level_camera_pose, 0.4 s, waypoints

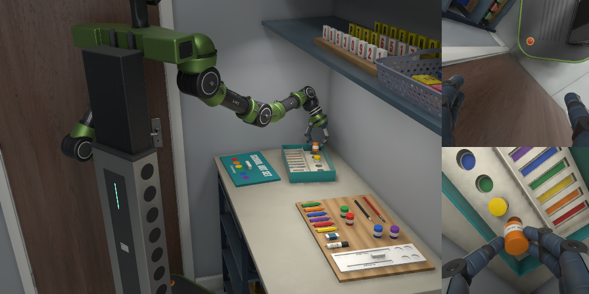R 413 915 2046, -4 100 -2, -87 -3 50, 22, tips 0 -21 145, 12 18 147, -12 19 147. L -411 1089 1937, 13 98 16, -62 21 -75, 126, tips 0 75 145, 12 -74 147, -12 -74 147. Base. Camera 1857, -2 41 91, 100 4 0
R603729761496600498413497550022t500500500i500500500m500500500 L397772734513598516438521425126t500500500i500500500m500500500 B500500500

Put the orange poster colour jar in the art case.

R603737761501599512413495549007t500507498i500495499m500494498
